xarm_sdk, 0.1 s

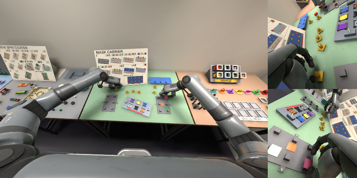R 525 -240 29, 0 1 -100, 24 97 1, 15, tips 17 24 108, 26 68 109, 6 44 74, -13 40 66. L 597 163 29, 1 1 -100, -39 92 0, 8, tips 17 -29 108, 25 -64 109, 6 -44 75, -13 -40 67. Base. Camera 126 2 618, 62 2 -78, 3 -100 0
right.set_servo_cartesian([525.3, -239.9, 29.1, 179.5, -0.3, 166.4])
right.set_gripper_position(137)
right.move_thumb(16.8, 24.2, 107.5)
right.move_index(25.9, 68.3, 109.3)
right.move_middle(5.6, 44.1, 74.5)
right.move_ring(-13.1, 40.2, 66.5)
left.set_servo_cartesian([596.8, 163.2, 29.3, 180.0, 0.8, -156.8])
left.set_gripper_position(74)
left.move_thumb(17.4, -29.0, 107.9)
left.move_index(25.5, -63.9, 109.0)
left.move_middle(5.6, -43.8, 74.8)
left.move_ring(-13.1, -40.3, 67.1)
base.move(0.0, 0.0, 0.0)

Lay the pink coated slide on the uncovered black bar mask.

right.set_servo_cartesian([526.4, -242.9, 28.3, 179.9, -0.2, 166.7])
right.move_thumb(16.9, 24.6, 107.6)
right.move_index(25.4, 68.4, 109.2)
right.move_middle(5.6, 44.1, 74.6)
right.move_ring(-13.3, 40.2, 65.8)
left.set_servo_cartesian([596.6, 163.5, 29.5, 180.0, 0.8, -156.8])
left.move_thumb(17.3, -29.6, 107.1)
left.move_index(25.4, -64.1, 109.0)
left.move_middle(5.6, -43.8, 75.0)
left.move_ring(-13.2, -40.4, 66.6)
